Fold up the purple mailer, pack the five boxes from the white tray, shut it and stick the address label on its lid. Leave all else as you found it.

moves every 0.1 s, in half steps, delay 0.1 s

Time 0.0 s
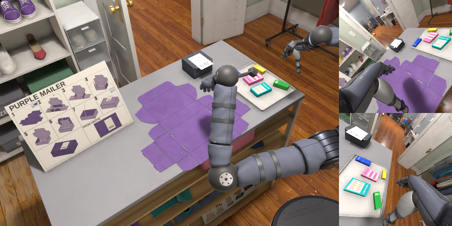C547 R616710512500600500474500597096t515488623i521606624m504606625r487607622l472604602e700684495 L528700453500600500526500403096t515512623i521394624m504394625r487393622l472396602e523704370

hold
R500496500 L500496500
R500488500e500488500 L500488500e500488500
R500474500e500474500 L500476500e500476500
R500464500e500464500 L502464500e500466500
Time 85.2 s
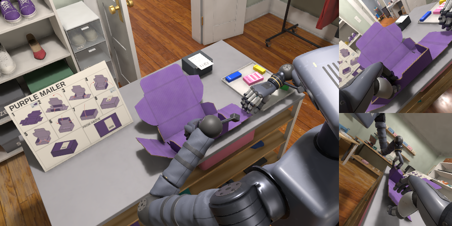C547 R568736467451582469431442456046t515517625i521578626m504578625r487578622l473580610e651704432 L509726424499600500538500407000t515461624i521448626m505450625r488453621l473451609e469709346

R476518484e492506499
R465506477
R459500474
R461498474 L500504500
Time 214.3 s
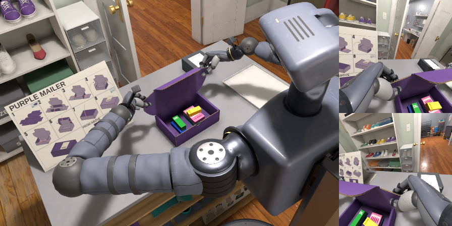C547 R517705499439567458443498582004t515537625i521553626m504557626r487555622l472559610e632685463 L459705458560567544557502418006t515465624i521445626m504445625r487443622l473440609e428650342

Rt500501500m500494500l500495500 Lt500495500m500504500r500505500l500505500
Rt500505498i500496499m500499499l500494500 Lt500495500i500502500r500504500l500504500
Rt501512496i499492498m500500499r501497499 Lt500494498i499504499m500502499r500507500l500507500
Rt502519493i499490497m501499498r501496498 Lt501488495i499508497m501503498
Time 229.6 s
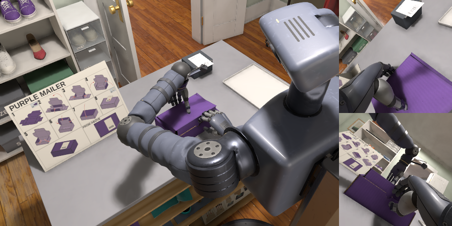C547 R514728445448561560460421546023t515527624i521566625m504564625r488566622l472568609e609700457 L495726470513595470539467414091t515505624i521399625m504400625r488400622l472400605e455672394

Rm499508502
Li500505502
Lt499501500
R516494504498500498500m500509502 L501508496504502503500t499502500
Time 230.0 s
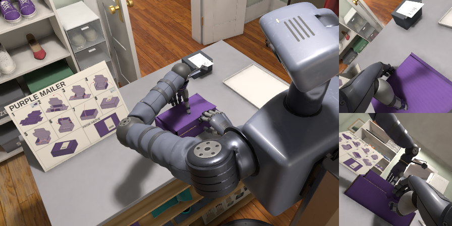C547 R514728445448562559459421546023t515527624i521566625m504565625r488566622l472568609e609700457 L495726470513595471539468414091t516505625i521399625m504400625r488400622l472400605e455673394

R544484500493496493500m500509503 L498510498507504505500i500506501
R565480515490492488500e568456530 L497512495511504506500
R567478542490492488500m500497499e583434538 L499512494517502506500t499496501i500499500r500505500l500503502
R562478563490492488500m500494498e592420535 L501514492521500509500t499489502i500500501m500502500l500504502
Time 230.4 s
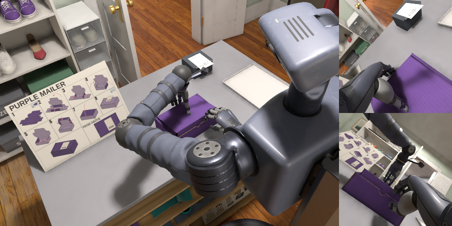C547 R522726446449567555454425548027t515527624i521566625m504573627r488566622l472568609e618695460 L494727470511596475538473411092t516509624i521403626m504400625r488400622l472400605e454673392

R555478570490492488500m500494498e593412527 L501516492523500511500t499483503i500503501m500504500
R546476575490492488500m500496499e589410517 L499512496519500509500t499483503i500506501r500500499l499500500
R539476580489492490500e582410508 Ll500499500
R535476584487492490500 Lt500490501r500501500
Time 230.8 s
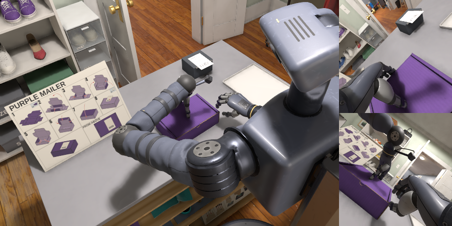C547 R535721461452575546445434551024t515527624i521566625m504567625r488566622l472568609e637676466 L494729470505599490539489409083t515502626i521403627m504403625r488405622l473405607e451676388

R533474583488492488500 Lt500491501i500503500r500501500
R525478564491494491500 Li500502500
R512488530 Lt500492501
Lt500493501i500501500l500501500
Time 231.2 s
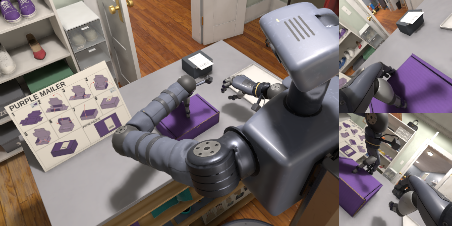C547 R542716477456582537437443553023t515527624i521566625m504566625r488567622l472568609e652660464 L494729470505599490539489409083t515502626i521404627m504404625r488405621l473404606e451676388

Lt500494501m500499500
Lt500495501i500500499
L501508496t500496501
hold
R498502498 Lt500494501
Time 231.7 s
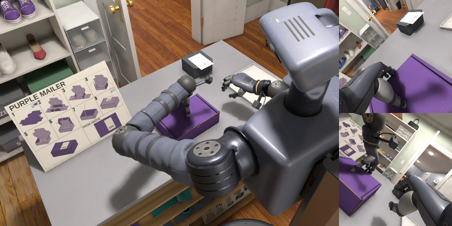C547 R542716478456582537437443553023t515527624i521566625m504566625r488567622l472568609e652660464 L494729470505599490539489409084t515503626i521404627m504403625r488405621l473405606e451676388

Lt500492501i500501500m500501500
Lt500490501i500502500
Lt500491501
Lt500492501
R499500508502500500500t500495500i500505500m500505500r500505500l500505500 L498502498
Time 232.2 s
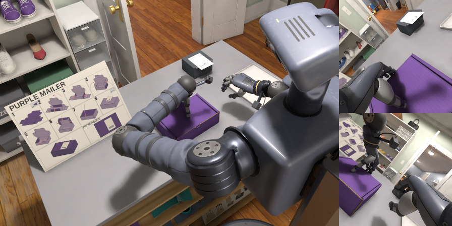C547 R542716477456582537437443553023t515527624i521566625m504566625r488567622l472568609e652660464 L494729470505599490539489409083t515502625i521404627m504404625r488405621l473405606e451676388

R495500538507506507500 L497470495t500486501i500505500m500502500
R490502569512512512500e483510508 L492434489t500486501
R486502585516514514500e476514511 L472432470508508503500t500490500i500501499m500502500r500501500l500500501
R486500587518514515500e470520510 L455450447514514504500t500494500i500500499m500502500r500502500l500501501
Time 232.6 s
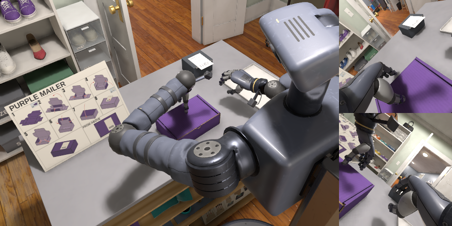C547 R541716488454577545444436552033t515523624i521570625m504571625r488571622l472573609e650661465 L493720468504600492539491408065t515489627i520412629m504405625r488405621l473405606e449673387

R486500585518516515500e470522510 L443468433516518504500t500508498i501490497m500507500r500509500l500516503
R486500585518516515500e464524511 L439478429518520505500t500503498i501494497m500512500r500513500l500517503
R486504585516516514500e462526511 L440482427518522505500t500501498m500512500r500513500l500509501
R487504577516514514500e462526509 L446484436516520504500t500493499i500500497m500512500r500512500l500503500
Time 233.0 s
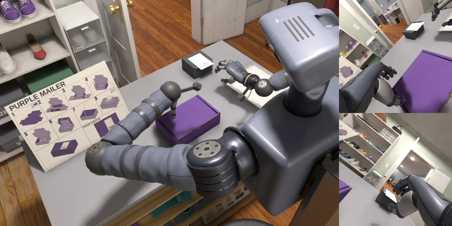C547 R538716508452564559458424549033t515523624i521571625m504571625r488571622l472573609e644666467 L480713454500600504525504403064t515491625i521409628m504415626r488416621l473420610e437669368

R494502544 L469490463t500490500i500505499m500511500r500505500l500503500
Lt500491500i500510500m500505500r500505500
L502500502500500498500t500497500i500511500m500504500r500503500l500503500
Lt500497500i500510500l500503500
